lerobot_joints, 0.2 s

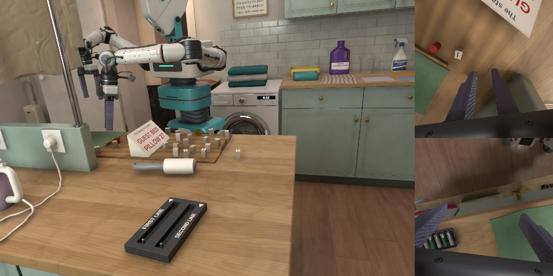R joints -18 122 24 116 -61 80 -145, 374 -343 174, 0 0 -100, 0 100 0, 128. L joints 102 22 -99 75 99 -78 28, 577 81 123, 15 -11 -98, 43 90 -4, 27. Torso joints 393. Base. Camera 1181 1081 433, -72 -60 -34, -61 79 -8
{"right_j1.pos": -18.1, "right_j2.pos": 122.2, "right_j3.pos": 24.3, "right_j4.pos": 115.7, "right_j5.pos": -61.1, "right_j6.pos": 79.9, "right_j7.pos": -144.9, "right_grip.pos": 100, "left_j1.pos": 102.3, "left_j2.pos": 21.6, "left_j3.pos": -98.6, "left_j4.pos": 75.2, "left_j5.pos": 99.0, "left_j6.pos": -78.4, "left_j7.pos": 27.6, "left_grip.pos": 21, "t1.pos": 393.2, "forward.pos": 0.0, "left.pos": 0.0, "turn_left.pos": 0.0}

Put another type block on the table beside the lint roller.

{"right_j1.pos": -18.1, "right_j2.pos": 122.2, "right_j3.pos": 24.4, "right_j4.pos": 115.7, "right_j5.pos": -60.9, "right_j6.pos": 79.9, "right_j7.pos": -145.0, "right_grip.pos": 100, "left_j1.pos": 98.6, "left_j2.pos": 15.1, "left_j3.pos": -99.5, "left_j4.pos": 68.0, "left_j5.pos": 96.5, "left_j6.pos": -72.8, "left_j7.pos": 19.6, "left_grip.pos": 21, "t1.pos": 392.7, "forward.pos": -0.2, "left.pos": -0.1, "turn_left.pos": 0.0}
